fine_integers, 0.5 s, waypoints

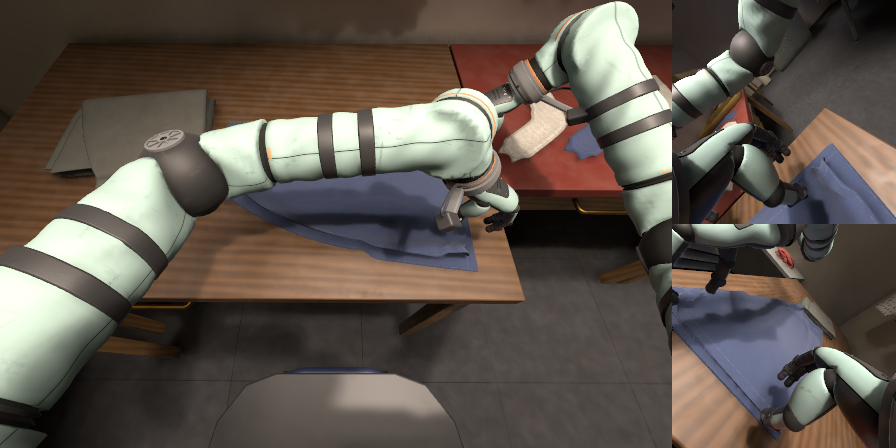R 587 -235 822, 0 0 -100, 1 100 0, 40, tips 13 13 104, 18 65 106, 3 66 105. L 422 -218 822, 0 0 -100, 1 100 0, 40, tips 13 -13 104, 18 -65 106, 3 -66 106. Base. Head 0 46. Camera 216 -1 1215, 47 0 -89, 0 -100 0
58694,-23454,82232,-116,-31415,-35,3961,1263,1333,10425,1773,6548,10551,331,6561,10527,42176,-21802,82223,-114,-31414,-20,3954,1264,-1346,10437,1792,-6536,10554,325,-6585,10559,0,0,0,1,7987

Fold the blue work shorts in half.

56332,-26505,82116,46,-31410,-40,3999,1244,1352,10426,1770,6529,10553,334,6588,10524,39969,-23776,82160,-1122,-31371,56,3972,1246,-1405,10438,1789,-6509,10555,329,-6545,10554,796,-552,577,-10,7964
